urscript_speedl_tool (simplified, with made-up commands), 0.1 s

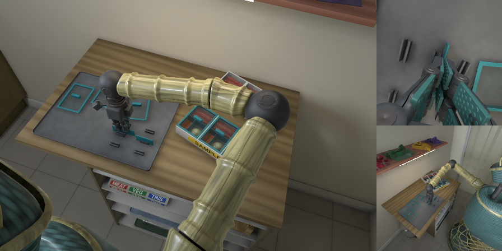R -205 904 627, -1 100 -1, 25 2 97, 2. Base. Camera 954, 4 82 58, 100 -5 0

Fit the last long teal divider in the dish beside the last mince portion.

speedl(in_tool([-0.002, 0.001, -0.098, 0.00, 0.00, 0.00]), a=5)
rq_move(255)
set_base([0.000, 0.000, 0.00])
